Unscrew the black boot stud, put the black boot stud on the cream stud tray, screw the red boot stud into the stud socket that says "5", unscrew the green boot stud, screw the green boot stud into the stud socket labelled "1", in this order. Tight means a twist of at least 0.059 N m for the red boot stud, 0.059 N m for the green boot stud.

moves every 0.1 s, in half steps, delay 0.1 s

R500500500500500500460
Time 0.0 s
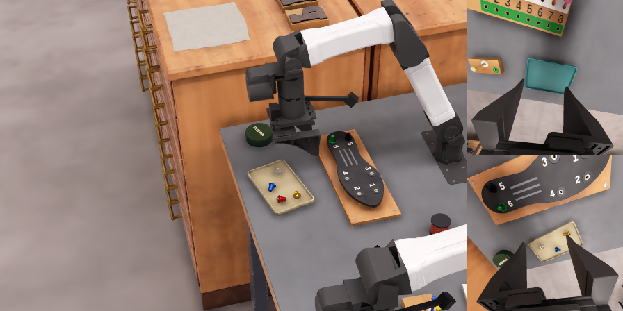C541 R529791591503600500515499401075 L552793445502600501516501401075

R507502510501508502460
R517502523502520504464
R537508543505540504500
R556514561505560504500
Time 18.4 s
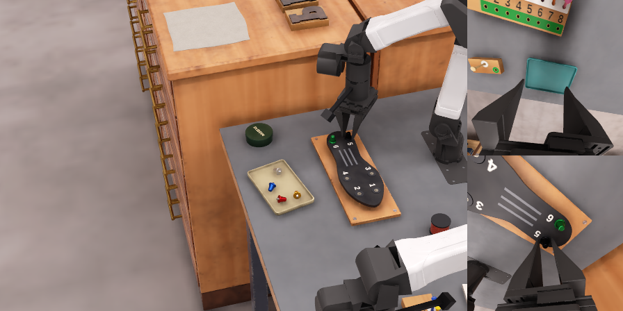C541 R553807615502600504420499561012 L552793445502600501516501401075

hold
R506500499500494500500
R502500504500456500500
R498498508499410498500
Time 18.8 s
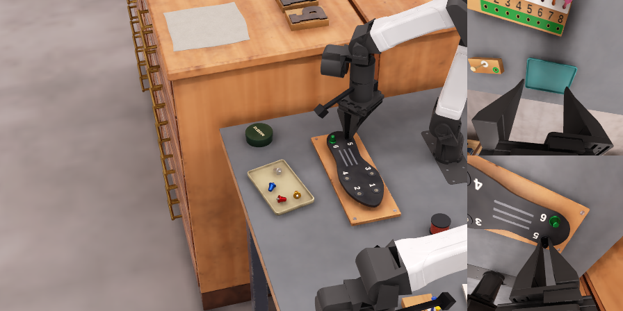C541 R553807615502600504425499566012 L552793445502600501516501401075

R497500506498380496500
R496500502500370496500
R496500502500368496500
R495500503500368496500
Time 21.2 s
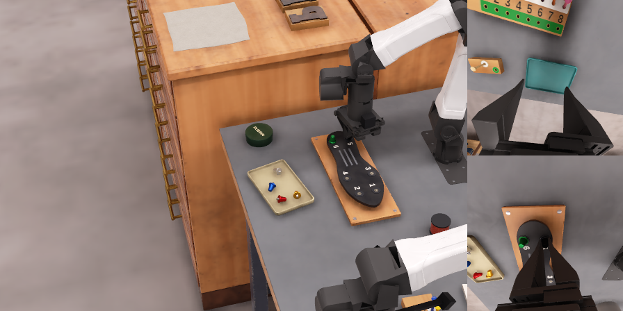C541 R552807616500600503591498541012 L552793445502600501516501401075

hold
hold
R508498502502508499500
R500498500501546502500
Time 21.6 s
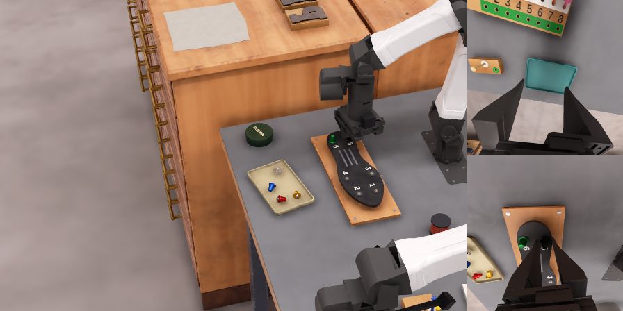C541 R552807616500600504591498540025 L552793445502600501516501401075

R490496499501590506500
R486494499501620506500
R487496500500632509500
R494498501501632506500
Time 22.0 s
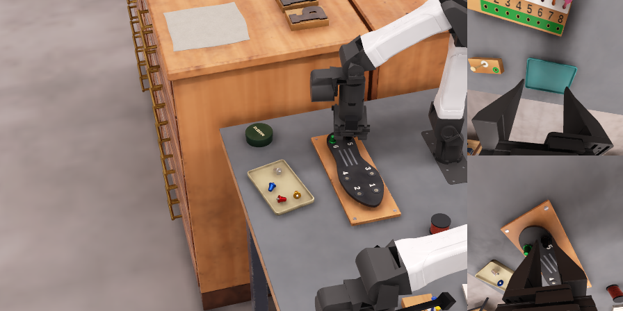C541 R552806616500600504596501473025 L552793445502600501516501401075

R498500501500632504500
R498500501501632502500
R501502502502632504500
R501502502502632504500
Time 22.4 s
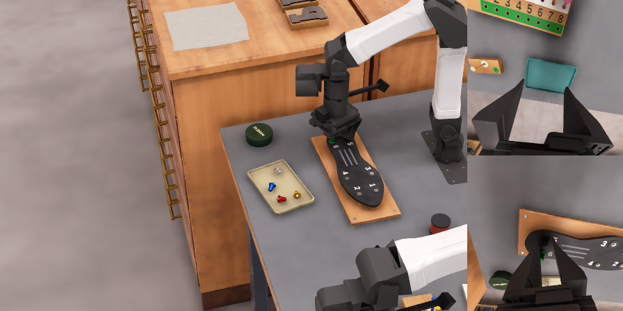C541 R552807616501600504542503409025 L552793445502600501516501401075

R501502502502632504500
R500500500500632504500
R504500500501632506500
R504500500501632506500
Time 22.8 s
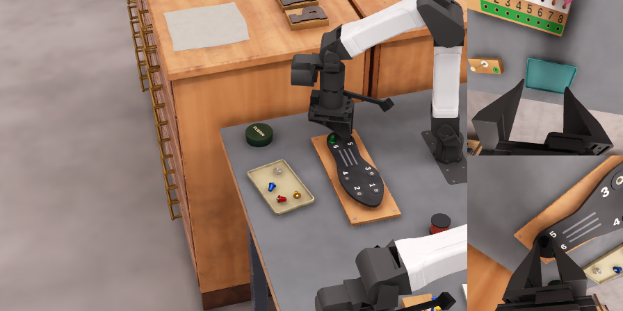C541 R553807616501600504458504409025 L552793445502600501516501401075

R504500500501632506500
R502500499501632506500
R502500499501634506500
R504500498500632504500
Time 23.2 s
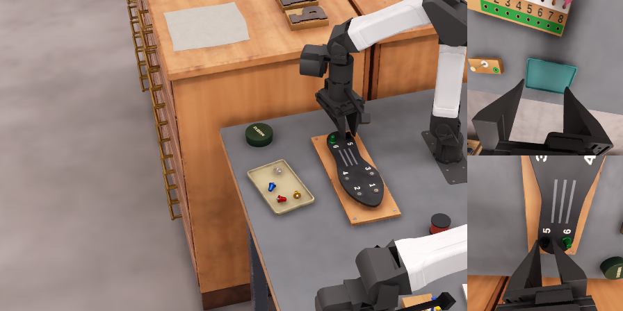C541 R553807616502600504404503473025 L552793445502600501516501401075

R505500497502630504500
R504500495502630504500
R505500493502622504475
R504500495501582502500
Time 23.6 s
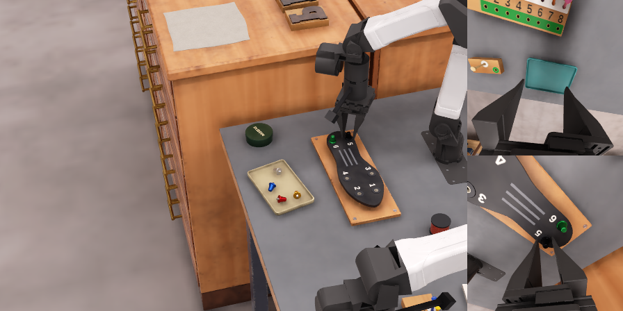C541 R553807615502600504416500554016 L552793445502600501516501401075

hold
hold
R507500496500494500500
R502500504500456500500
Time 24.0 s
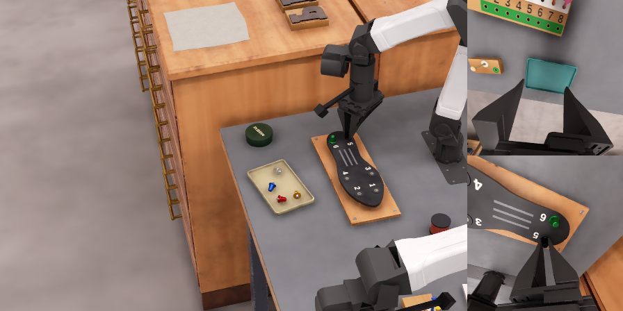C541 R553807615502600504425499566012 L552793445502600501516501401075

R498500508499410498500
R496500505498378496500
R496500502497368495500
R495500503500368496500
